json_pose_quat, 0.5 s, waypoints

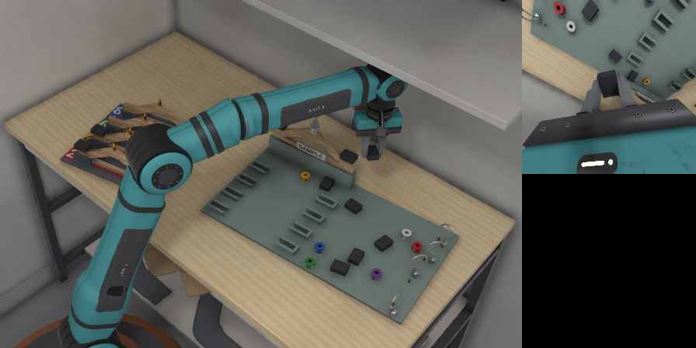R 671 -477 220, 0 0 -100, -59 81 0, 29. Camera -612 -798 1376, 65 32 -69, 46 -89 3
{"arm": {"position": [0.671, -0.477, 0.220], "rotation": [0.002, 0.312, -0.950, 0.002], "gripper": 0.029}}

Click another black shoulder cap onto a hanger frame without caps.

{"arm": {"position": [0.654, -0.254, 0.221], "rotation": [-0.001, 0.421, -0.907, -0.003], "gripper": 0.000}}
